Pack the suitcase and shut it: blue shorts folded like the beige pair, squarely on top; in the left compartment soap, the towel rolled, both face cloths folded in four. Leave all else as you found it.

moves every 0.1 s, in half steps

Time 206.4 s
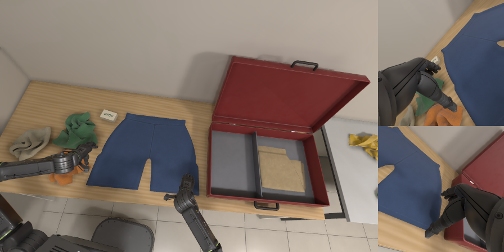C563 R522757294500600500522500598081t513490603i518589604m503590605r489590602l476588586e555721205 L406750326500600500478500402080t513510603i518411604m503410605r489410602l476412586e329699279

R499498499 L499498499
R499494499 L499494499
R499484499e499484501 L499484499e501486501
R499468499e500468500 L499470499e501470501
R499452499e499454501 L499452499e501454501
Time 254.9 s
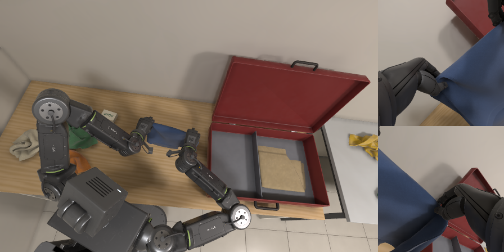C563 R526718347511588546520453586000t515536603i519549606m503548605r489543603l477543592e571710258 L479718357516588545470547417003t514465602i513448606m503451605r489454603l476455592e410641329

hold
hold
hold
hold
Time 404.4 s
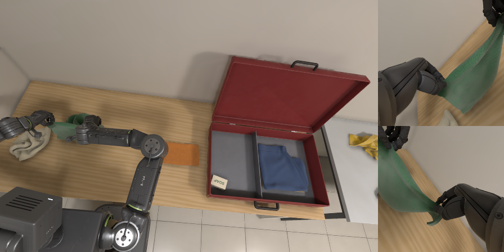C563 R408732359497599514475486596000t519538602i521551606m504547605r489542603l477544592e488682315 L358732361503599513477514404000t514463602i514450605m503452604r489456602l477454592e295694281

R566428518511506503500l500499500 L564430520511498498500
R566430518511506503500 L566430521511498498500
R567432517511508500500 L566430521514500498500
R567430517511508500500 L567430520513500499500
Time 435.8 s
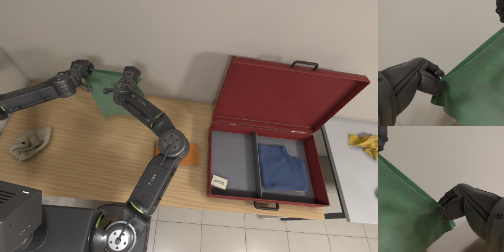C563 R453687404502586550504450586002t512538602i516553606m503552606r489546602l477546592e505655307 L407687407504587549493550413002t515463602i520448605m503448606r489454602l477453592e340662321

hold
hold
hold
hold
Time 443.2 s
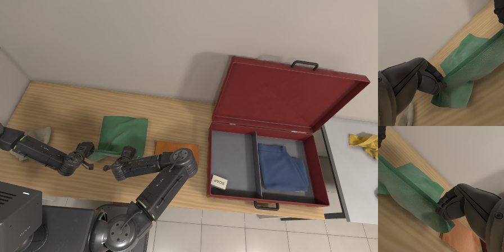C563 R449762331500599514504486599002t513537602i516552606m503551605r489545602l477546592e516689302 L402761334501599514492514401002t513464603i513449606m504449605r489455602l477454592e336683320

R497580438483500499500 L494580437483500502500e517554498
R497578440484500501500 L495580439483500502500
R498578442484500501500 L495578442484500501500
R498574445484500501500 L495574445484500501500m500509496
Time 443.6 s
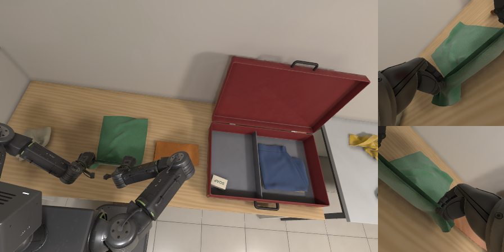C563 R448775321500600505504495600002t513537602i516552606m503551605r489545602l477546592e514697301 L402774324500600505492505400002t513464603i513449605m504449605r489455602l477454592e339693320

R497552459e487532495 L497554459
R498528477
L499510490497500500500
R500502497
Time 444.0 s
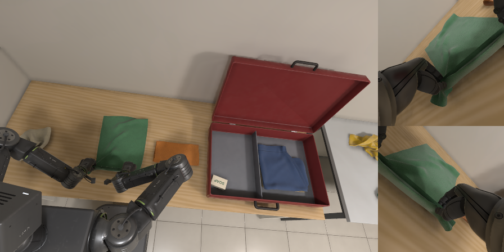C563 R448781316500600501504499600002t513537602i516552606m503551605r489545602l477546592e513701301 L402781319500600500492500400002t513464603i513449605m503449605r489455602l477454592e340698319

L499498499
hold
B495500500
B483500500
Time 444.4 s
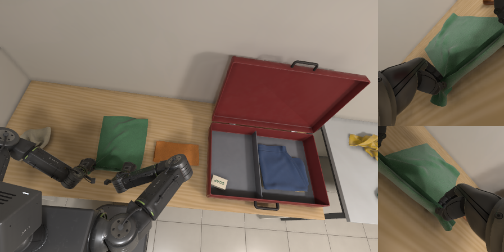C563 R448782316500600500504500600002t513537602i516552606m503551605r489545602l477546592e513701300 L401782318500600499492499400002t513464603i513449605m503449605r489455602l477454592e339698318

B468500500
Lr500501500 B459500500
B459500500
B471500500
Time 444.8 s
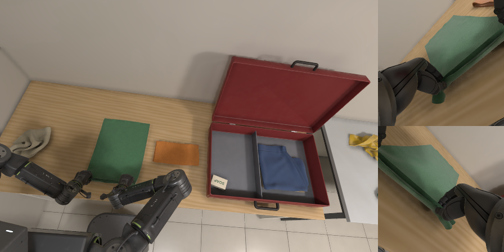C563 R446781298500600501504499600002t514537602i516552606m503551605r489545602l477546592e512702285 L400781300500600500492500400002t513464603i513449605m503449605r489456602l477454592e338698303

B487500500
hold
hold
hold
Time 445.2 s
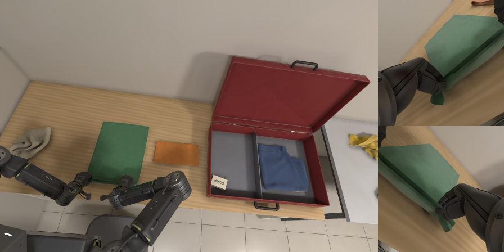C563 R446782299500600500504500600002t514537602i516552606m503551605r489545602l477546592e512701282 L400782301500600499492499400002t513464603i513449605m503449605r489456602l477454592e338698300

hold
hold
hold
hold
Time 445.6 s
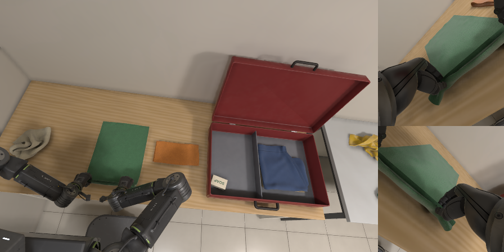C563 R446781297500600501504499600002t514537602i516552606m503551605r489545602l477546592e512701282 L400781300500600500492500400002t513464603i513449605m503449605r489456602l477454592e338698300

hold
hold
hold
R499506493 L499508493500502500500
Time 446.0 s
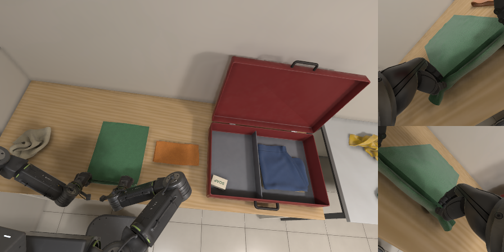C563 R446782298500600501504500600002t514537602i516552606m503551605r489545602l477546592e512701282 L400781300500600500492500400002t513464603i513449605m503449605r489456602l477454592e338698300

R499516490500498500500 L500518492500506500500
R498524489 L500524492500508500500
R498526489500496500500 L500526492501510499500
R499524490501494499500 L500524492503510500500
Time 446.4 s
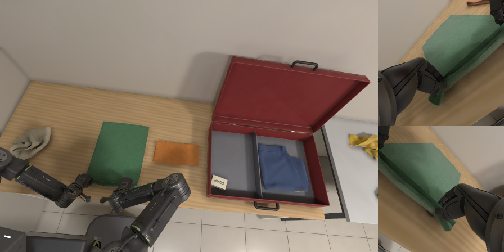C563 R446785296500600500502500600002t514537602i516552606m503551605r489545602l477546592e511704282 L400785299500600500487500401002t513464603i513449605m503449605r489456602l477454592e338700299

R499520490503492500500e503518489 L499522490504510499500
R499518493506492500500e505522485 L499520493506512500500e495518491
R499516496506494500500e508524482 L500516497507512499500e495516491
R500514497511496500500e506526480 L499514499510508499500e498518491
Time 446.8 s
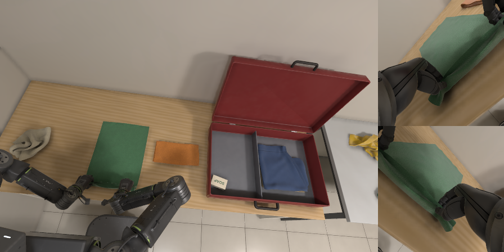C563 R446788296500600503498497600002t514537602i516552606m503551605r489545602l477546592e511707280 L400788299500600503481503402002t513464603i513449605m503449605r489456602l477454592e338703298

R500512500514498501500e507528478 L500512500514504498500e502518493
R501510501517498501500e505530476 L499510501516502496500
R501508504518500499500e505530476 L501508501517500495500
R501506504517500501500e505528476 L504506502517500495500e476546468
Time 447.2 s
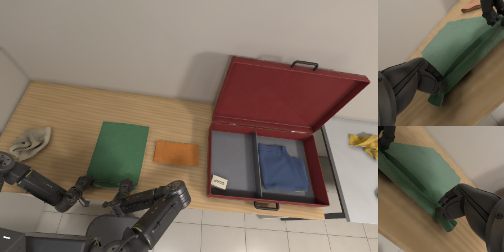C563 R446790296500599512497488599002t514537602i516553606m503551605r489545602l477546592e512711276 L401790299502599512480512403002t513464603i513449606m503449605r489456602l477454592e338705297

R500504506518500502500 L500506506517500495500e451564444
R500504506518500502500 L497506508517500498500e447564440
R498502507517500501500 L493504510519500497500e461548449
R498502507517500501500e501522480 L495502510519500497500e473538459
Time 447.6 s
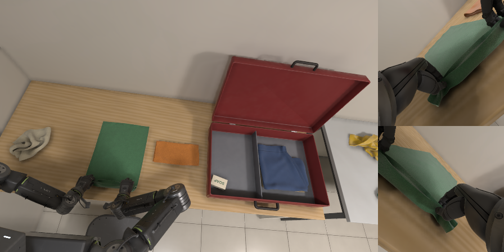C563 R446790298499598521498479598002t514537602i516553606m503551605r489545602l477546592e513715273 L401790301504598521480521404002t513463603i513448606m503449605r489456602l477454592e332714289

R501502507517500501500e505524473 L497500508519500497500e479532462
R503502506 Lm500509496e486524473
R503500503
Ll500501500
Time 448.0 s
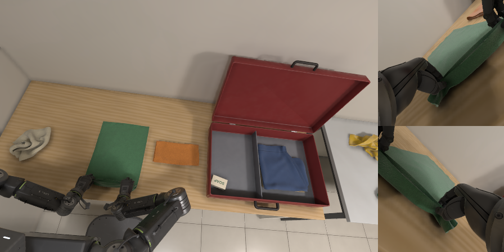C563 R446791299499596527498473596002t514538602i516553606m503551605r489545602l477546592e513718270 L401790302505596527480528406002t513463603i513448606m503449605r489456602l477454592e329719284

hold
L500500500
hold
R500498500503500500500t502520489i501482493m501493497r500501500l499501500 L500500500501500499500t503478488i503519492m501508496r500498500l499498500
R500498503504500499500t500505497i501492497m500500499r500507500l499506500e502506493 L500498503504500499500t501493496i503510496m501501498r500492500l499492501e496508493
R500496506507500499500t499487502i501503499m500507500r500513500l499514500e502510490 L501498507507500499500t500512501i504497499m500493500r500486500l499487500e493512487
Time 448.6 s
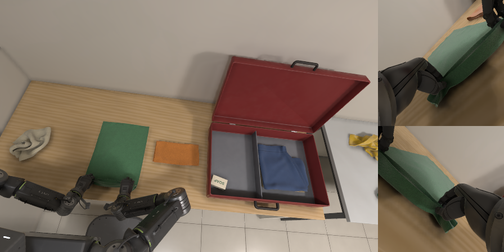C563 R446790300499596528497472596003t515537602i517553606m503552605r489547602l477548592e513718270 L401790302506596528480528406003t513463603i513448606m503449605r489454602l476452592e329719284

R500496508508500500500t498481502i501507499m500509500r501511500l500514500e502512487 L500496508509500498500t500519502i504492500m500492500r500485500l500485500e494514484
R500496508510500502500t498479503i501508500m500509500r501508500 L501496507509500498500t499520502i503491500m500491500
R500496508510500502500t499483501m500505500r500505500l501505500 L501494507510500499500t499515501m501495500e494512484
R500496508510500499500t500494500i500502500m500501500e502510487 L501496507510500499500t500505500i501497500
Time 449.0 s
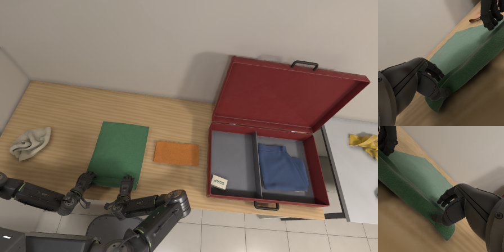C563 R446790301499594533498467594031t513517605i518561606m503561605r490559602l477561592e514720268 L401790304507594532481533408031t513483604i517439605m503439605r489439602l476438592e328721282

R500496508510500499500t500501500 L501496507510500499500t500499500e494516479
R500496506510500499500t500499500i500503500m500503500r500505500l500504500e502512485 L500496508509500498500t500502500i500496500m500496500r500495500l501495500
R500494506508500500500t500493500i500509500m500509500r500510500l500509500 L501496507509500498500t500509500i500491500m500490500r500490500l501489500e492514480
R500494506507500502500t500486500i500514500m500515500r500515500l500513499e504512483 L501494507509500498500t500515500i500486500m500485500r500485500l501488499
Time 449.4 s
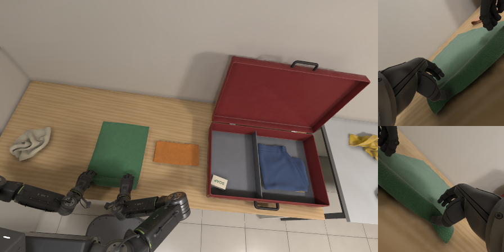C563 R446789303499593538497462593037t513515604i518564606m503564605r489564602l477566592e514721266 L401789306507593537481538409038t513486604i518435606m504435605r489435602l477433592e326723279

R501494507507500502500t500483500i500517500m500517500r500517500l500515497e505512482 L503494506507500499500t500517500i500483500m500483500r500483500l500487497e494514481
R501494507507500502500t500487500i500513500m500513500e505512482 L501494507507500499500e494512481
R500494506507500499500t500492500r500507499l499507497e504512483 L501494504507500499500e494512481
R500494506507500499500e502512485 L500494506t500504500e495510483
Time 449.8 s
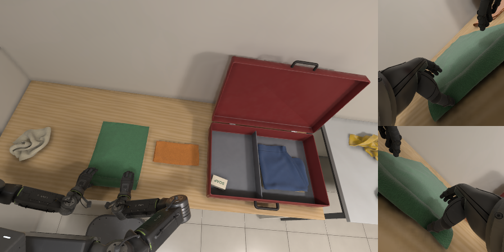C563 R446788304499591541498459591070t513498605i518581606m503581605r489581602l477581589e515723263 L402788307508591540481541411070t513502604i518419606m504419605r489419603l477420590e325725276

R500496506506500500500e502512485 L500494506506500497500e495510483
R500496506507500502500l500500501e502510485 L501494507507500499500e496510484
R500494506507500502500l501498501e502510485 L501494507507500499500e496512484
R500494506508500500500l500499501e502510485 L503494506507500499500t500499500e496512484
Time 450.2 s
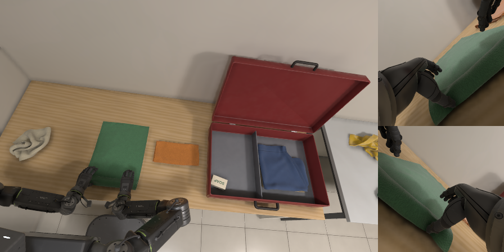C563 R446788306499590544498456590072t513497605i518581606m503582605r489582602l477582589e515725261 L402787309509590543482544412073t512504604i518418606m504418605r489418602l477420589e325727273

R500494506l500501500 L500494506507500499500e496510484
R500494506506500500500e501510483 L500496506506500497500e496510484
R500494506506500500500e501510483 L500494506507500499500e496510484
R500494506506500500500e501512480 L501496504506500497500e498510483
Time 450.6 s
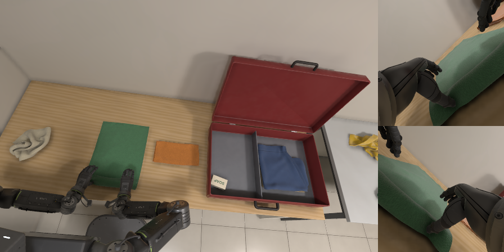C563 R446787307499588547498453588072t513497605i518581606m503582605r489582602l477582589e515726258 L402787310509588546482547414072t513503604i518418606m504418605r489418602l477420589e324728271

R500494506508500500500e501510483 L503494506507500499500e499510484
R500496506 L501496504e499508487
hold
hold
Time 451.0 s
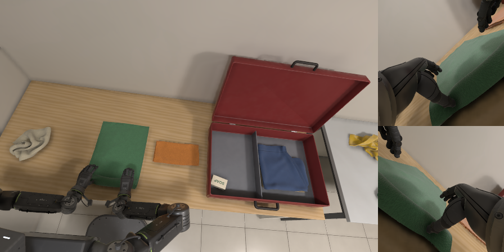C563 R446786308499587550498450587072t513497605i518581606m503582605r489582602l477583589e515727256 L402786311510587549482550415072t513503604i518418606m504418605r489418602l477420589e324730269

hold
hold
R501498504e500504494 L500498506
R501498513e500506492 L501498513501498499500e500504494
R501498518e499506490 L501498518e502508493
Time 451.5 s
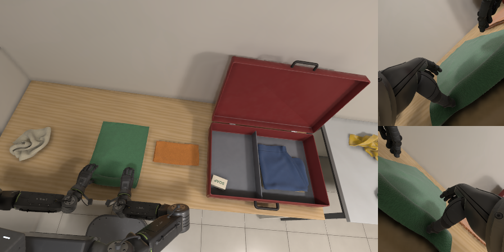C563 R446786310499587550498450587072t513497605i518581606m503582605r489582602l477583589e516728256 L402786312510587549483550415072t513503604i518418606m504418605r489418602l477420589e324730269

R501498521e498506491 L501498521e502508490
R501498521500502500500e496506493 L501498521e503508492
R502498520e496506493 L501498521500498500500e503508492
R502498520e497506494 L501498521e503508492
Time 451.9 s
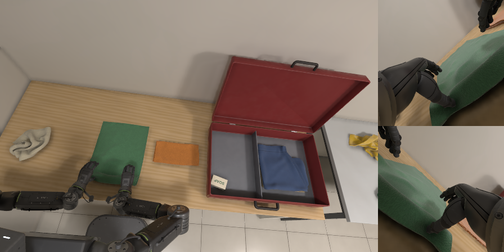C563 R447786313499587550499450587072t513497605i518581606m503582605r489582602l477583589e515729254 L402786316510587549484550415072t513503604i518418606m504418605r489418602l477420589e324731267

R502498520e496506496 L501498521e505508493
R501498521 L501498521
R501498521 L501498521
R502498523 L501498521500498500500
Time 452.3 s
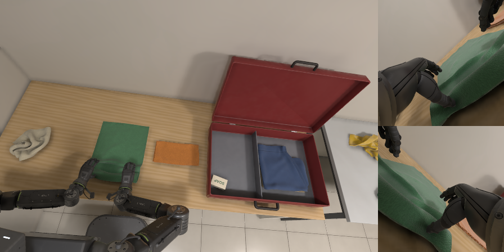C563 R447786317499587550499450587072t513497605i518581606m503582605r489582602l477583589e515729254 L402786320509587549484550415072t513503604i518418606m504418605r489418602l477420589e324732266

R503498521 L501498521
R502498520 L501498521
R501498521500502500500 L501498521500498500500
R501498521 L501498521
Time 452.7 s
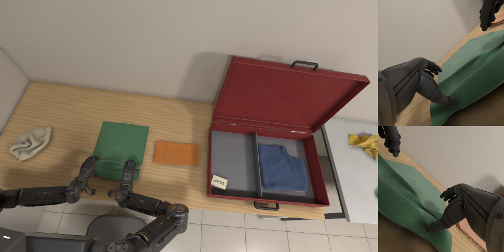C563 R447786321499587550499450587072t513497605i518581606m503582605r489582602l477583589e514729255 L403786323509587549485550415072t513503604i518418606m504418605r489418602l477420589e325732268

R501498521 L501498518
L499498514
hold
hold
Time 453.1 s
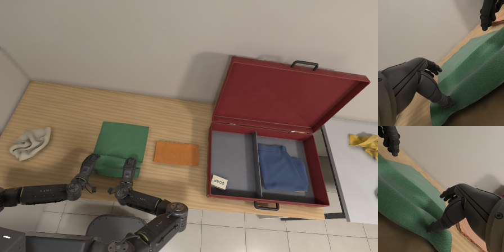C563 R447786323500587550499450587072t513497605i518581606m503582605r489582602l477583589e513729256 L403786326509587549485550414072t513503604i518418606m504418605r489418602l477420589e326731268

hold
hold
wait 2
R500498489 L500498489
R499498479 L501498477
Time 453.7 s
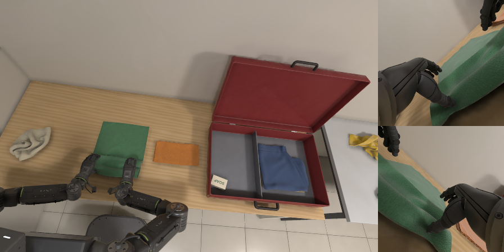C563 R447785323500587550499450587072t513497605i518581606m503582605r489582602l477583589e513729256 L403785326509587549485550415072t513503604i518418606m504418605r489418602l477420589e326732268

R498498469 L498498469
R497498467 L499500466503502500500
R497500465500498500500 L499500466e492500491
R497500467 L499500466500502500500
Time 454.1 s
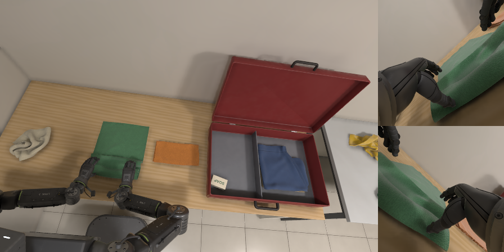C563 R447785318499587550499450587072t513497605i518581606m503582605r489582602l477583589e514730254 L402785321509586550485550415072t513503604i518418606m504418605r489418602l477420589e325732266

R497500467 L499500466500502500500
R499500466 L499500466
R499500466e505510476 L499498466500502500500
R497498465e505510471 L499498466500502500500e491506478
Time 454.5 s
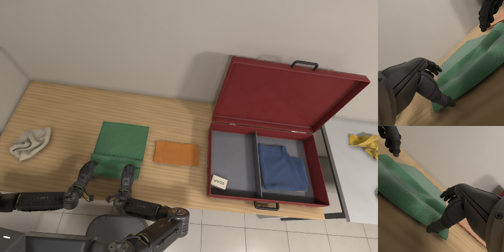C563 R447785313499587550499450587072t513497605i518581606m503582605r489582602l477583589e515730251 L402785316509586550484550415072t513503604i518418606m504418605r489418602l477420589e324732265

R499500466501498499500e504512469 L499500466e491510473
R497498467e503510470 L498500469500502500500e493510471
R498500477 L500500476
hold
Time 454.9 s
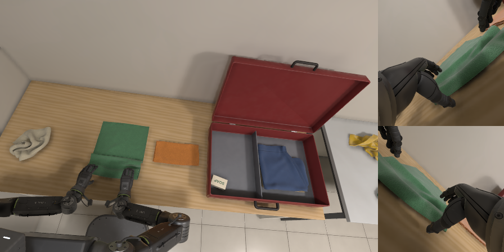C563 R446785308499587550498450587072t513497605i518581606m503582605r489582602l477583589e516732246 L402785311510587549483550415072t513503604i518418606m504418605r489418602l477420589e322734260

hold
R500500497
L499500499
hold
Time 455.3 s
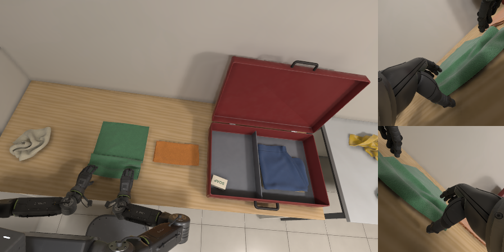C563 R446786307499587550498450587072t513497605i518581606m503582605r489582602l477583589e516732246 L402785310510587549483550415072t513503604i518418606m504418605r489418602l477420589e322734260

R501496501493500501500t500496500i500504500m500504500r500504500l500503499 L499496501493500501500t500504500i500496500m500496500r500496500l500497499
R507492507482500501500 L500492508481500503500
R511486515470500500500 L501486516470498506500l500497499
R512484519463500498500 L502484520463498507500l500497499
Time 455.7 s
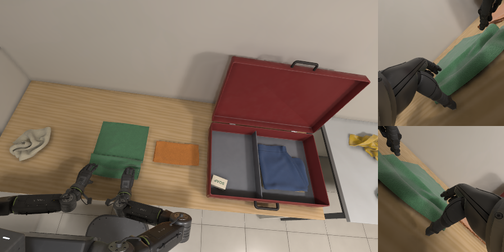C563 R447785309499591541498459591080t513493604i518586605m503585605r489586602l477584588e517731247 L402785311508591540482541410080t513507604i518414605m504415605r489414602l477417588e322733262

R510484520459500500500 L502484520460498507500
R509484519458500498500 L503484519460498507500
R506486519458500498500 L503486519460500507500
R505490517460500498500 L505490517461500508500
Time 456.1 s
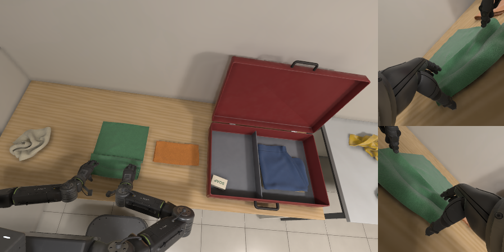C563 R449783311500598518498482598080t513493604i518585605m503586605r489586602l477584588e519726253 L402783314503598519482519403080t513507604i518414605m504415605r489414602l477416588e323730268

R501494518463500498500 L505494517463500507500e515478546
R499498517463500498500e491478546 L505498517463500507500
R496502517463500498500 L505502517463500507500
R495504515462500500500 L506504516463500507500
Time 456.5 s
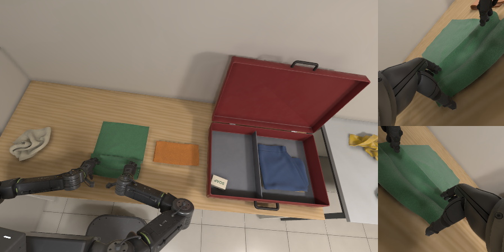C563 R449783314500600498498502600080t513493604i518585605m503586605r489586602l477584588e518723259 L403783317499600498482498402080t513507604i518414605m504415605r489414602l477416588e325727274

R495510513469500499500 L505510512469500504500
R497516508480500499500 L504516507
R497524503 L501524501
R499528499 L500528500
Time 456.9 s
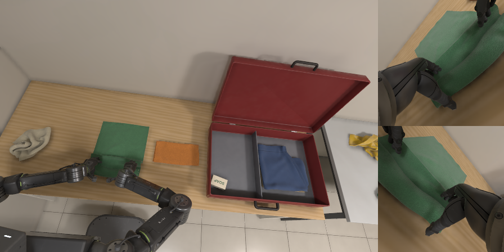C563 R448786315500599486498514599080t513493604i518585605m503586605r489586602l477584588e515722263 L404786318498599487482486403080t513507604i518414605m504415605r489414602l477416588e328726278

R499528496 L500528497
R499524496 L500526497
R500522497 L500522497
R500518497 L499518496
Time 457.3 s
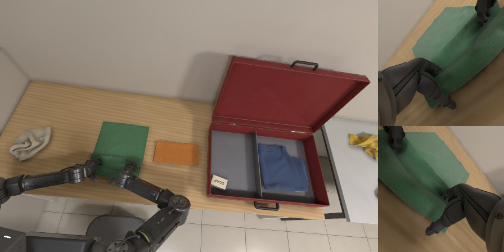C563 R448790315501599486498514599080t513493604i518585605m503586605r489586602l477584588e514724263 L404790317498599487482486403080t513507604i518414605m504415605r489414602l477416588e329728277

R499512493 L499512493
R499506484 L499506484
R498502477 L498502477
R498502474 L498502474
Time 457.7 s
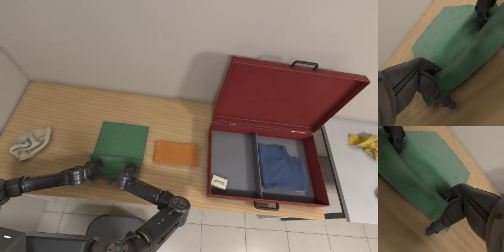C563 R448791313501599487498513599081t513493604i518586605m503587605r489586602l477584588e514725262 L404791315498599487482487403080t513507604i518414605m504414605r489414602l477416588e329728275

R498502472 L498502472
R498502472 L498502472
R498502472m501498500 L498500472
R498500472 L498500472i500501500m499502500
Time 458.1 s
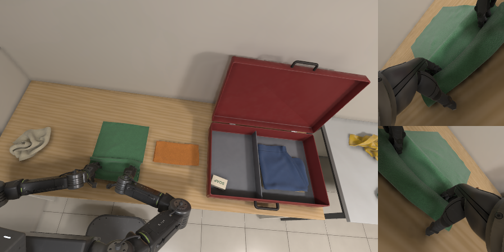C563 R448791308500599487498513599081t513493604i518586605m503586605r489586602l477584588e515726260 L403791311498599487482487403080t513507604i518414605m504413605r489414602l477416588e328729274

R500500473 L498502472e496498496
R500500473 L497502473
R498500472i499499499 L497500473
R498502472 L498500472m500501501
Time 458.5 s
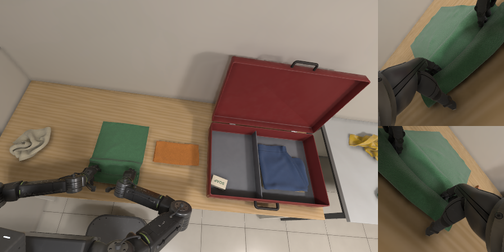C563 R448791304501599487498513599080t513493604i517585605m504586605r489586602l477584588e516726258 L403791307498599487482487403080t513507604i518414605m503414605r489414602l477416588e327729273

R498500472 L498500472
R498500472m499499501e507498496 L498500472
R500500476i500500501 L500502476
R499500484i501500501 L499502484m501502501
